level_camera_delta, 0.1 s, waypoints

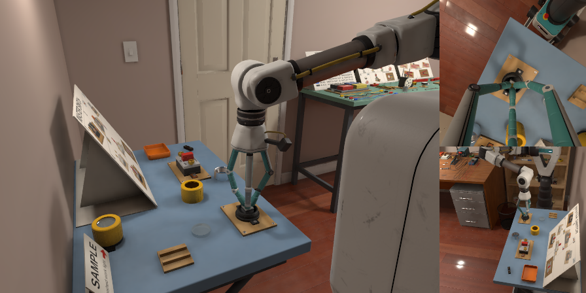R 62 388 602, -1 100 1, -91 -1 -42, 5, tips 0 -11 199, 7 4 198, -6 3 198. Base. Camera 427, 0 37 93, 100 1 0

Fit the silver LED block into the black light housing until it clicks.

R500502500499500500496t500495498i504502499m496503499 B499500500
